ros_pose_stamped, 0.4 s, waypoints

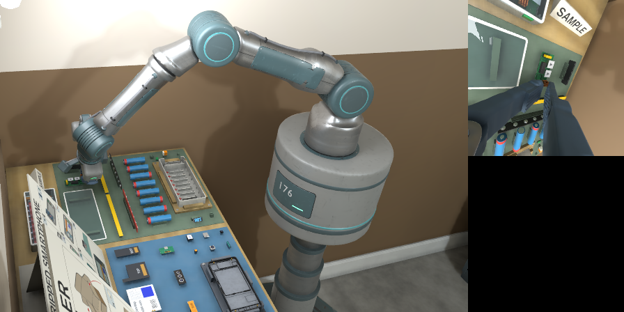R 568 -430 38, -21 -52 -83, -30 -77 56, 7. Base. Camera 1198 658 958, -63 -55 -55, -71 69 13
pose: {position: {x: 0.5681, y: -0.4301, z: 0.0376}, orientation: {x: 0.940, y: -0.179, z: -0.057, w: 0.287}}
gripper: {position: 0.0074}
base: {forward: 0.0000, left: 0.0000, turn_left: 0.000}

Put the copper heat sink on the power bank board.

pose: {position: {x: 0.5681, y: -0.4301, z: 0.0316}, orientation: {x: 0.940, y: -0.178, z: -0.054, w: 0.288}}
gripper: {position: 0.0087}
base: {forward: -0.0003, left: -0.0002, turn_left: 0.000}
